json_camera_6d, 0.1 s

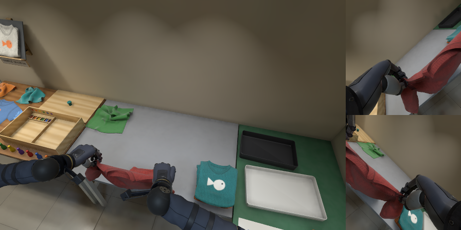R -46 246 765, 2 52 85, 1 -85 52, 0, tips 16 43 123, 21 57 126, 4 53 125, -13 48 122, -28 50 109. L -313 195 820, 10 54 84, -42 79 -45, 0, tips 17 -44 122, 20 -58 126, 4 -52 124, -12 -50 122, -27 -52 110. Base. Camera 1020, -2 -69 -72
{"right": {"position": [-0.046, 0.246, 0.765], "rotation": [-1.000, 0.006, 0.020, 0.005, -0.854, 0.520], "gripper": 0.000, "thumb": [0.016, 0.043, 0.123], "index": [0.021, 0.057, 0.126], "middle": [0.004, 0.053, 0.125], "ring": [-0.013, 0.048, 0.122], "little": [-0.028, 0.050, 0.109]}, "left": {"position": [-0.313, 0.195, 0.820], "rotation": [0.902, 0.303, -0.307, -0.419, 0.787, -0.454], "gripper": 0.000, "thumb": [0.017, -0.044, 0.122], "index": [0.020, -0.058, 0.126], "middle": [0.004, -0.052, 0.124], "ring": [-0.012, -0.050, 0.122], "little": [-0.027, -0.052, 0.110]}, "base": [0.000, 0.000, 0.000]}

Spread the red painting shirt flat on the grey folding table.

{"right": {"position": [-0.045, 0.245, 0.768], "rotation": [-1.000, 0.005, 0.019, 0.006, -0.852, 0.523], "gripper": 0.000, "thumb": [0.017, 0.058, 0.116], "index": [0.020, 0.042, 0.120], "middle": [0.004, 0.049, 0.122], "ring": [-0.013, 0.048, 0.122], "little": [-0.027, 0.050, 0.109]}, "left": {"position": [-0.312, 0.194, 0.823], "rotation": [0.902, 0.303, -0.307, -0.419, 0.785, -0.457], "gripper": 0.000, "thumb": [0.017, -0.058, 0.116], "index": [0.020, -0.045, 0.121], "middle": [0.005, -0.049, 0.123], "ring": [-0.012, -0.050, 0.122], "little": [-0.027, -0.052, 0.110]}, "base": [-0.026, 0.000, 0.000]}
